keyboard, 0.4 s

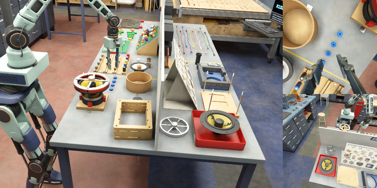R -144 701 1466, 0 100 0, -76 0 -65, 43. Base. Camera 831, 2 53 85, 100 -4 0

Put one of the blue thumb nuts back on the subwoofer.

> d5 f67 w10
